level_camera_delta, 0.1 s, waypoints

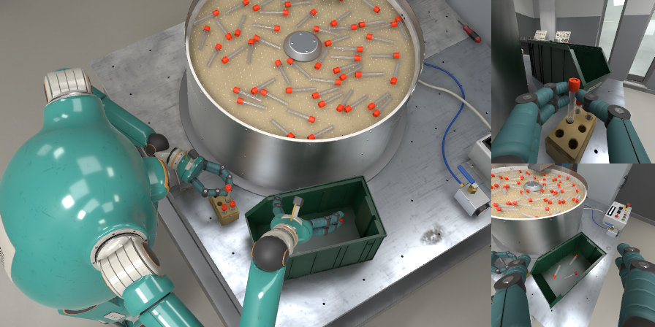R 205 1417 695, 42 57 70, 90 -15 -41, 126, tips 0 -75 146, 12 74 147, -12 74 147. L 20 1711 899, 85 9 -52, -52 -4 -85, 8, tips 0 12 145, 12 -14 147, -12 -12 146. Base. Camera 2522, 4 87 50, 100 -4 0

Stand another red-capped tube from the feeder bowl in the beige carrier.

R500500500 L500501500500500500492t500491496i500510496m500507498 B500500500
